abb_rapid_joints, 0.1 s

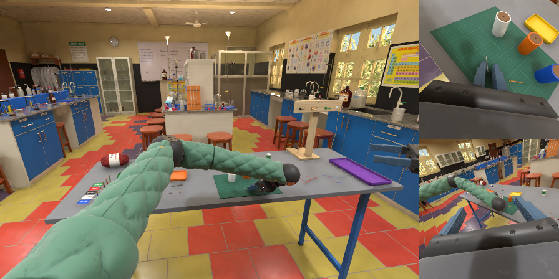R joints 59 11 -24 80 -73 76 -47, 900 50 304, -11 99 -8, 99 11 -2, 110. L joints 93 42 -109 83 -126 107 129, 900 464 16, 1 79 -62, 100 -1 0, 15. Torso joints 589. Camera 137 64 539, 72 62 -32, 66 -76 -1
T_ROB_R: MoveAbsJ [58.7,11.0,-24.3,80.0,-73.0,76.5,-46.7], vmax, fine, tool0;
T_ROB_R: g_MoveTo 110.0;
T_ROB_L: MoveAbsJ [93.0,42.0,-109.1,83.1,-125.6,107.2,129.3], vmax, fine, tool0;
T_ROB_L: g_MoveTo 15.5;
Set_torso [588.9];

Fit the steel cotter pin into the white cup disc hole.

T_ROB_R: MoveAbsJ [58.7,11.0,-24.3,79.9,-72.9,76.5,-46.8], vmax, fine, tool0;
T_ROB_L: MoveAbsJ [92.9,42.0,-109.1,83.0,-125.6,107.1,129.4], vmax, fine, tool0;
